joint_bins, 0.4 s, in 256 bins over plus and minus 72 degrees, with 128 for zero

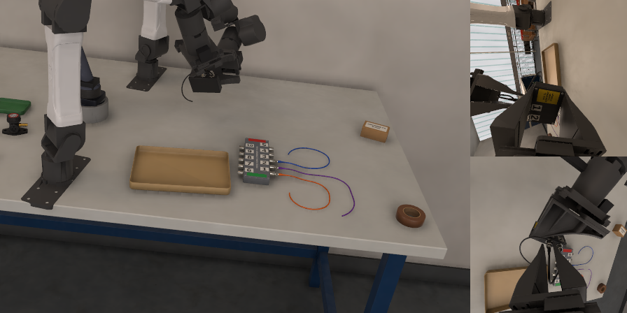R joints 48 2 97 56 86 104, 284 27 176, 23 36 -90, 77 50 39, 17. L joints 20 -1 129 21 28 24, 268 53 125, -9 -91 -40, 21 37 -90, 49. Camera 553 -1230 693, -11 85 -51, 98 19 11

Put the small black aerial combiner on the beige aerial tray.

129 141 108 135 129 46 55 128 128 128 128 128 128 152
